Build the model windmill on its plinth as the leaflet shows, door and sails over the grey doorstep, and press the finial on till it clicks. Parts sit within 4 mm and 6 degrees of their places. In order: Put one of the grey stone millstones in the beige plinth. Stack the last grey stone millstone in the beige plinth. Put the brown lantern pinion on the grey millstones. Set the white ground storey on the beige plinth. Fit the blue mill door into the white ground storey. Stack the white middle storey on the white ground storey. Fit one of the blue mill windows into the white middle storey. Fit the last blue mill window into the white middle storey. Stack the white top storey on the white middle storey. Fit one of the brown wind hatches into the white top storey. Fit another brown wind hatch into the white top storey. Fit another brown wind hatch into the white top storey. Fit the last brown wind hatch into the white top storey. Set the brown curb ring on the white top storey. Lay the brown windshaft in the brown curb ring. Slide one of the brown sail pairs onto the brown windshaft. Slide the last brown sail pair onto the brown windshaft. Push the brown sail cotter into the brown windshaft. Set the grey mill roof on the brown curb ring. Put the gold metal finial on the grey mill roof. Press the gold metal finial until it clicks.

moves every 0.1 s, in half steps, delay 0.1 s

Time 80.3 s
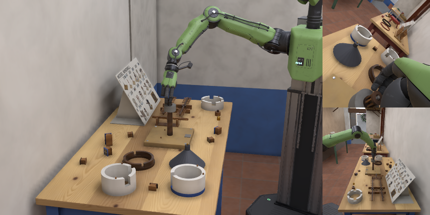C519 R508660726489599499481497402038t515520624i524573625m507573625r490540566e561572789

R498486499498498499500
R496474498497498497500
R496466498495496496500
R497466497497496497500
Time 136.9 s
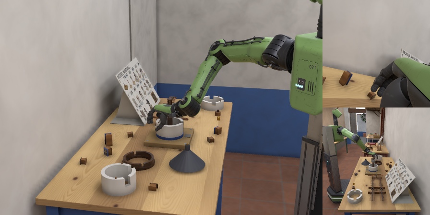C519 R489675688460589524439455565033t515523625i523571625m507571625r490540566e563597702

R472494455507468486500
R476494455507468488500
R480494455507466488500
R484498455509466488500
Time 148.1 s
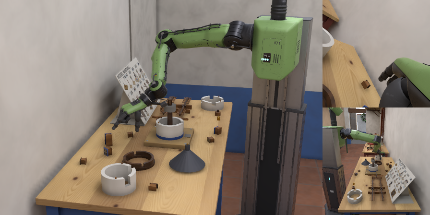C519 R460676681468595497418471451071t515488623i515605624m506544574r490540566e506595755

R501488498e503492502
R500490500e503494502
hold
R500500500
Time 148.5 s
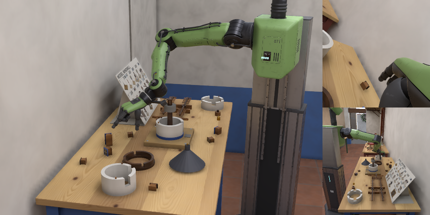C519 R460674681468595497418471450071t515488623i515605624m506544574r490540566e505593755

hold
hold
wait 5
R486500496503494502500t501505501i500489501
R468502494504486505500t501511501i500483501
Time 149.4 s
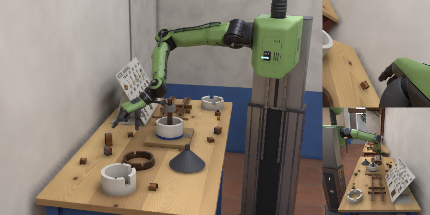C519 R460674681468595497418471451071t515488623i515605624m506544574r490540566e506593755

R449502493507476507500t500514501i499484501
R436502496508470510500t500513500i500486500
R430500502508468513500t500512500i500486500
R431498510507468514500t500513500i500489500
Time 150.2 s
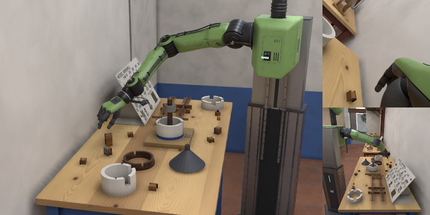C519 R435674683455589492449467420029t515516624i515576625m506544574r490540566e508601756

R459496540505468518500t500508499i500494499m500500499r500500499
R469502544505470518500t500497501i499508502m500500501r500500501
R480508542506470520500t499498501i499505501
R490514541505472522500m500500501
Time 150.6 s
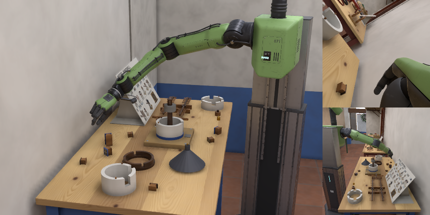C519 R425673691447583485474467409019t515522624i516570625m506543573r490540565e509604756

R499522538504472524500
R510530533502474525500
R519538529501476527500
R526540526501476527500
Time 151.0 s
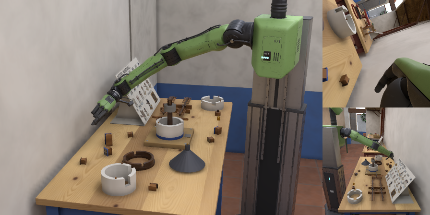C519 R424677699437573474500467406025t515519625i515575626m506543574r490540566e512612755

R534538525499476528500
R539536525499476528500
R536528528500480526500
R532518531502482523500
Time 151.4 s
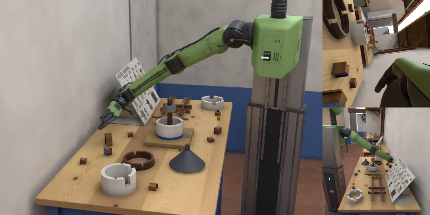C519 R431684704429559462523468408025t515519625i515575626m506543574r490540566e516622753

R527510527501486517500
R519504522501490510500
R510500511501494506500
hold
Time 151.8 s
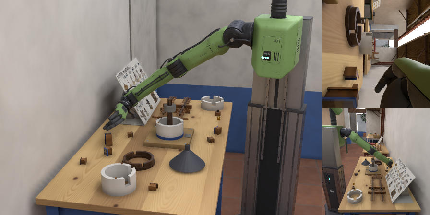C519 R436687710426549454537472411025t515519625i515575626m506543574r490540566e518626753

hold
R500500500
R500502500
R502508501500502500500
R506516499500504500500
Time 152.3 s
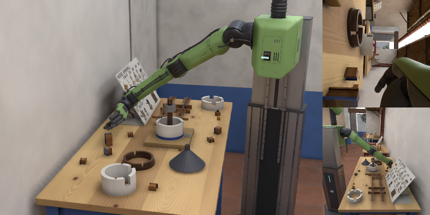C519 R437687710426549453538473412025t515519625i515575626m506543574r490540566e518626753

R507526497502506501500
R507532497502508501500
R506532499502508501500
R503528499503508502500
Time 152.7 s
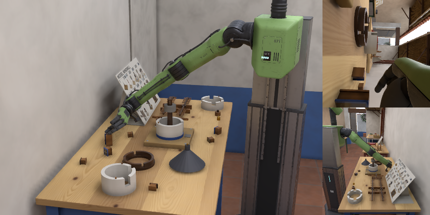C519 R438693710424549457534474410025t515519625i515575626m506543574r490540566e520629752

R501522498503508502500
R501514498
R500506500
hold
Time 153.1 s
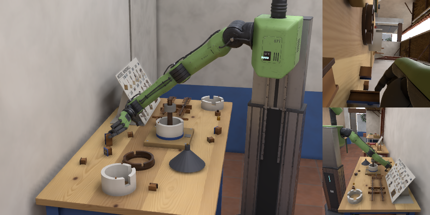C519 R438697710421548461530476408025t515519625i515575626m506543574r490540566e522632751

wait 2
Rt500508500i500494500
R500500500500500500500
Rt500507500i500494500
Rt500506500i500494500
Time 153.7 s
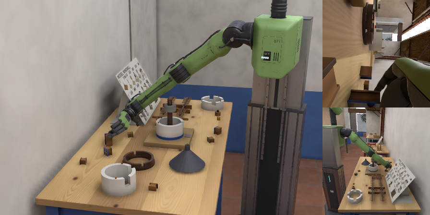C519 R438697710421549462530476408017t515525625i515570626m506543574r490540566e522632751

Rt500506500i500494500
Rt500506500i500494500
Rt500503499i500496499
Rt501507497i501491497m500500499r500500499
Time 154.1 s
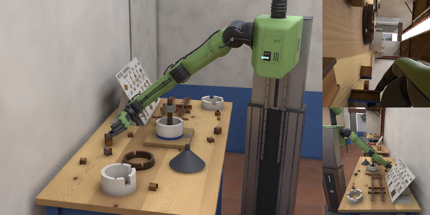C519 R438697710421548462530476408011t515529625i515567626m506543574r490540566e522632750

Rt501512496i502487496m500500497r500500497
Rt501514496i502487496
Rm500500497r500500497
Rm500500497r500500497
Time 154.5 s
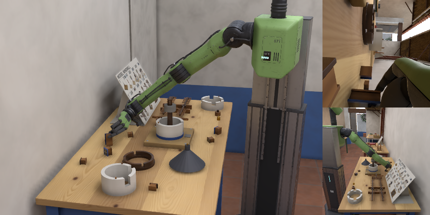C519 R438697710421548462530476408010t515529624i515565625m506544571r490540563e522632750

Rt502514496m500500497
Rm500500497r500500497
hold
R500496500m500500497r500501497
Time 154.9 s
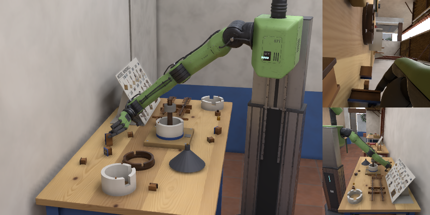C519 R438697710421548462530476408010t515529624i515565625m507544568r490540560e522632750

R500482500e500482500
R501464498t501513496m500500497r500501498e500466500
R501450498e499452502
R503446499e498450503
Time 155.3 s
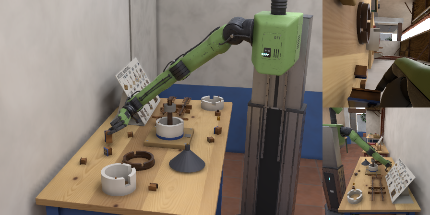C519 R438692710421548462530476408010t516530624i515565625m507544565r490541557e522628751

R502444501m500501498r500501499e498450503
R503450499e499454502
R503462499e504460498
R503480499e504476498
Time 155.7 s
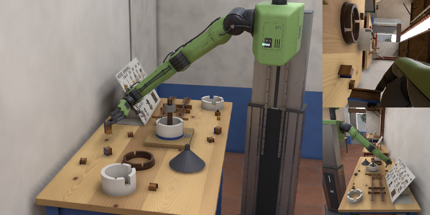C519 R438681710422549461531475408010t516529624i515565625m507545563r490542556e521617751

hold
hold
hold
hold
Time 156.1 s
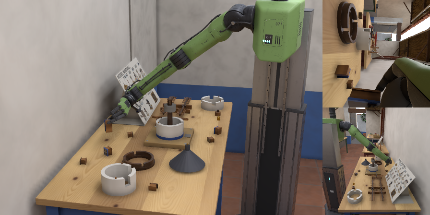C519 R438680710421549462530476408010t516529624i515565625m507545562r490542556e522614751

hold
R501492498t499513496r500501500e500492500
R501478498e500478500
R500464500e500464500
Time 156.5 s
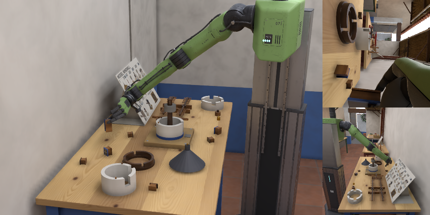C519 R438679710421549462530476408010t515529624i515565625m507545562r490543556e522614751

R502458501e500458500
R503464499e500462500
R503478499e500478500
hold
